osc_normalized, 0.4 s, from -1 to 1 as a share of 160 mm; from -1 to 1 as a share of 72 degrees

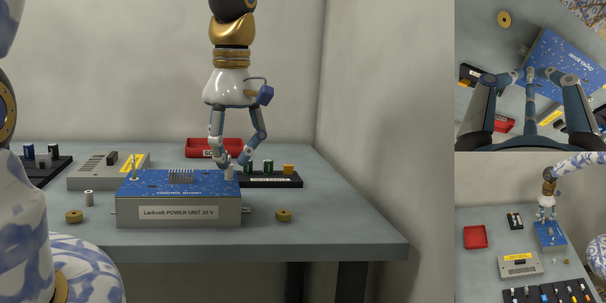R 459 -120 91, 0 0 -100, -31 95 0, 25, tips 0 -21 146, 18 10 147, -18 10 146. Base. Camera -151 -278 274, 93 25 -26, 26 -97 2

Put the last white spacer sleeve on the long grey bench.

[0.003, -0.002, -0.078, 0.000, 0.000, 0.000, 0.65, 0.000, 0.000, 0.000, 0.000, 0.000, 0.000, 0.000, 0.000, 0.000, 0.000, 0.000, 0.000]
